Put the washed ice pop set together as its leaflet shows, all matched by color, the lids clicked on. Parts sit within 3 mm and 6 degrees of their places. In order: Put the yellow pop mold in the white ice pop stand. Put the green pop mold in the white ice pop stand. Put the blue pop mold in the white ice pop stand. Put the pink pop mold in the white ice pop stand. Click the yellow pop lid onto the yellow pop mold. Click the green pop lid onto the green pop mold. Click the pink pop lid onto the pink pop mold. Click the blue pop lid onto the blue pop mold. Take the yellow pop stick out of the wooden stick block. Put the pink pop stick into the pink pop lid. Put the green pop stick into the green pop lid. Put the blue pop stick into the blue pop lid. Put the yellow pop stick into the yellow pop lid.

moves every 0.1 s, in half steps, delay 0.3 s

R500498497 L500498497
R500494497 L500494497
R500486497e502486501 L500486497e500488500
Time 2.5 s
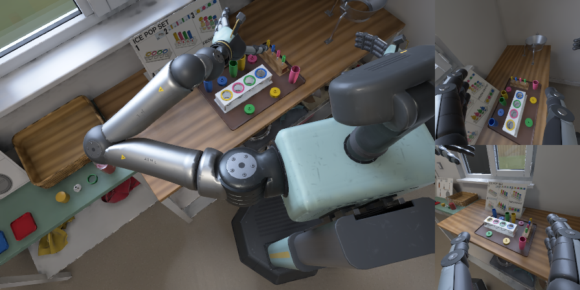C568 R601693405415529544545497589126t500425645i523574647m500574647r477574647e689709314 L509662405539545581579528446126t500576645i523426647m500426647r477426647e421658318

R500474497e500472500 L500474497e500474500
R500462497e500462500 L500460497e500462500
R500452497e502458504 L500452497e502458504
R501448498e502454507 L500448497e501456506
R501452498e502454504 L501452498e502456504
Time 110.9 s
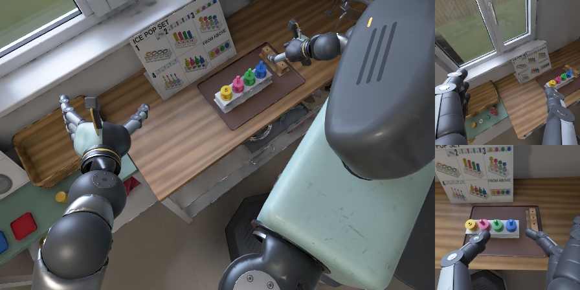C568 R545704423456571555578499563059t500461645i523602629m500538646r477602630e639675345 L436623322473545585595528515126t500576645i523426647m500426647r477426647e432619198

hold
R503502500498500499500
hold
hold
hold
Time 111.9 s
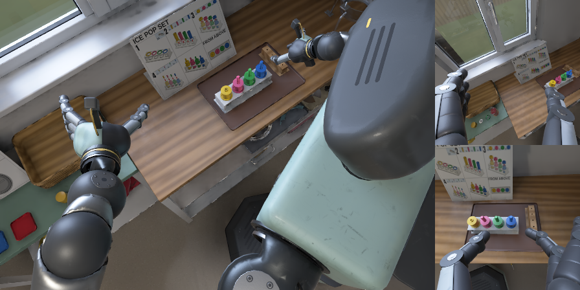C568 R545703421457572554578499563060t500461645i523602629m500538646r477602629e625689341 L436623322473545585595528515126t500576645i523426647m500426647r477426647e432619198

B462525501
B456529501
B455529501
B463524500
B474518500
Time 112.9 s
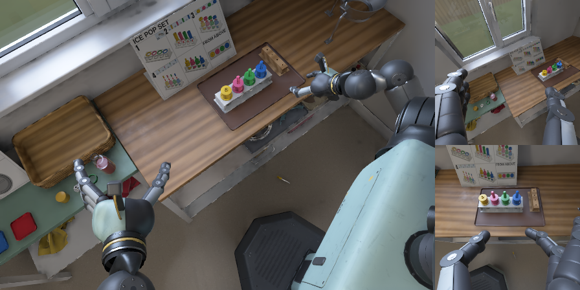C568 R558703390457572554578499563060t500461645i523602629m500538646r477602629e638689310 L449623290473545585595528516126t500576645i523426647m500426647r477426647e445620168

hold
hold
hold
hold
hold
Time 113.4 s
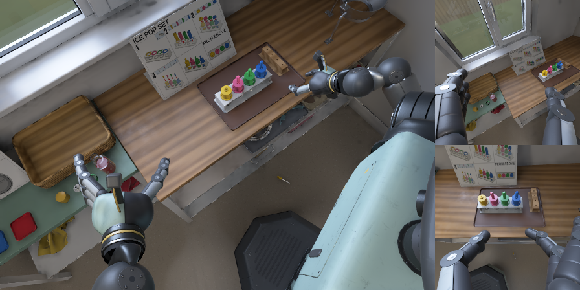C568 R558703390457572554578499563060t500461645i523602629m500538646r477602629e638688310 L449623290473545585595528516126t500576645i523426647m500426647r477426647e445619167

hold
Rt500497501m500503501
Rt500486503m500513503
Rt500475502m500526502
Rt500470500m500531499
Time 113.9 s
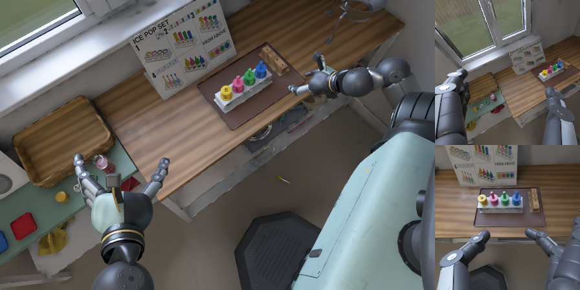C568 R558703391457572554578499563060t500460645i523602629m500538647r477602629e638689310 L449623291473545585595528516126t500576645i523426647m500426647r477426647e445619167

Rt500473497m500524497
hold
hold
Rt500496499m500502500
Rt500499500m500499500
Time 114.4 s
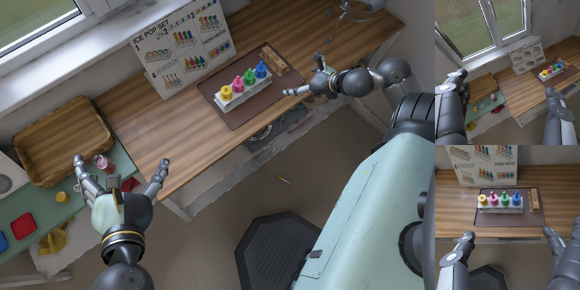C568 R558703391457572554578499563126t500428646i523602629m500572647r477602629e638689310 L449623291473545585595528516126t500576645i523426647m500426647r477426647e445619167

R508510494497498497500t500504500m500495500e514490499
R516524487495496493500t500508500m500491500e534476499
R528544479492492488500t500511500m500490500e555456499
R537564471485490483500t500511500m500489500e552456496
R543574466482488480500t500509500m500489500e532472490
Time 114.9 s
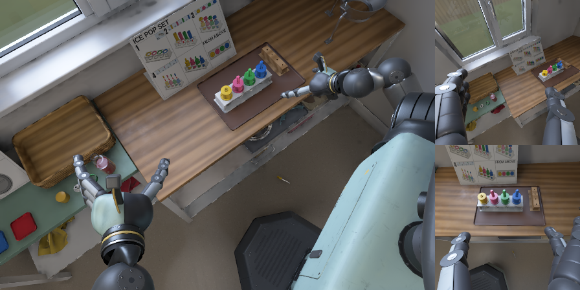C568 R559706390458574552577498564122t500428645i523602629m500568647r477602629e641686310 L449623291473545585595528516126t500576645i523426647m500426647r477426647e445619167

R543578463484486479500t500507500m500489500e516486487
R543580463484486479500t500506499m500489500
R542580464484488479500t500506499m500488499
R542580464484488479500t500507499m500488495
R542584464482488478500t500508500m500488491
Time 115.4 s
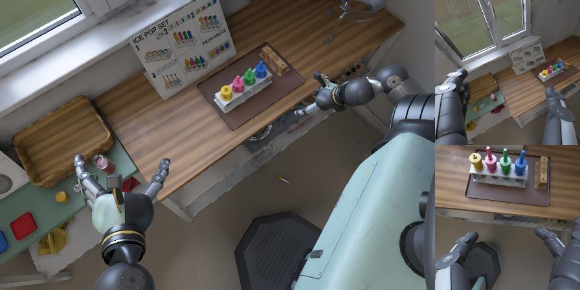C568 R570726381467587536568495573094t500441646i523602629m500552647r477602629e649679307 L449623291473545585595528516126t500576645i523426647m500426647r477426647e445619167

R535586469484488482500t500509500m500489487
R529590477485490483500t500509498m500490488
R520594482489492486500t500509495m500490492
R512596489492492488500t500509492m500490497
R506598492492494491500t500510489m500490499
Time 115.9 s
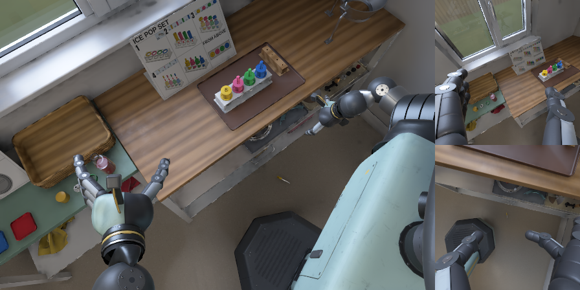C568 R580750372482596519559495581065t500451645i523602629m500533634r477602629e649680306 L449623291473545585595528516126t500576645i523426647m500426647r477426647e445619167

R503598497494494492500t500510488m500495500e479518514
R501598498494496492500t500510491m500495500e479518522
R501600498494496492500t500509495m500495500e474520525
R500598500495496493500t500507498e470520527
R500592500495496493500t500506500e468520530
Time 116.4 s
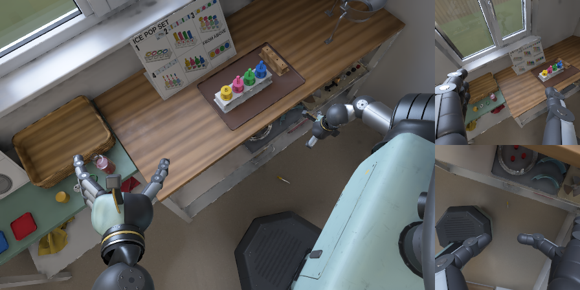C568 R582778371490599511553496585038t500467631i523602629m500522631r477602629e642685309 L449623291473545585595528516126t500576645i523426647m500426647r477426647e445619167

R501574498497496495500t500507501
R500548497498496496500t500505500
R501526498t500505500
R501508498t500502500
Rt500502499i500499501m500496498r500499501
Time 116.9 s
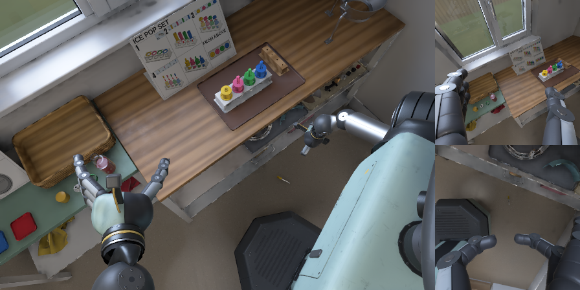C568 R582800371496600506550497587024t500476629i523602629m500518631r477602629e634690316 L449623291473545585595528516126t500576645i523426647m500426647r477426647e445619167

Rt500501500i500501500m500501500r500501500
Rt500502500m500501500
R500502500t500502500 L501500498
R500506500e499508502 L501506498e500508500
R501512498r500501499e500514500 L501512498e500516500
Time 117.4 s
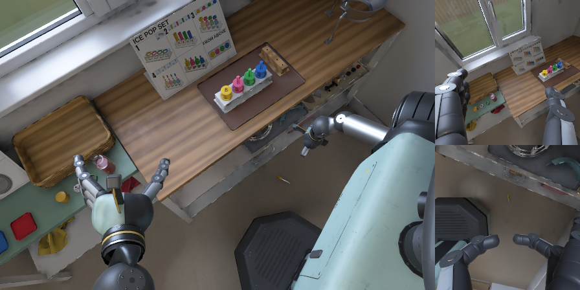C568 R582801371496600506550497587021t500479629i523603629m500517630r477603629e633691316 L449623291473545585595528516126t500576645i523426647m500426647r477426647e445619167

R501518498e501520498 L504518498e499522502
R501526498e500528500 L504524498e499526502
R500532500e500534500 L503532500e500534500
R502538501e500538500 L501538498e500540500
R502542501e499540502 L501542498e501542498
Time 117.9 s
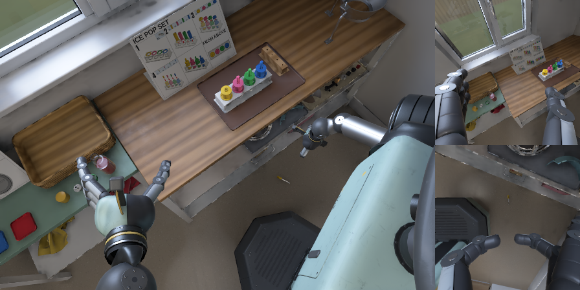C568 R582806371496600506550497587020t500480629i523602630m500518630r477601631e633695316 L449628291473545585595528516126t500576645i523426647m500426647r477426647e445624167

R501550498e496544502 L501550498e503546497
R501548498e496542502 L504548498e503546497
R501540498e500540500 L504540498e500540500
R500538500e500540500 L501538498e500540500
R501540498e500542500 L501540498e500542500
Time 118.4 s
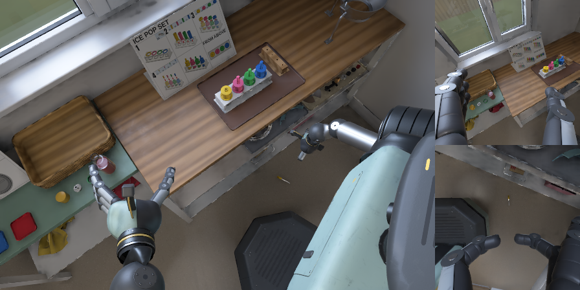C568 R582818371496600506550497587020t500480629i523602630m500518630r477601631e633706317 L449640291473545585595528516126t500576645i523426647m500426647r477426647e446636166

R501540498e500542500 L501538498e500542500
R501540498e500542500 L503540497e499542502
R502542501e500542500 L504540498e500542500
R503540500e500542500 L503538500e499540502
R501540498e500542500 L501540498e499542502
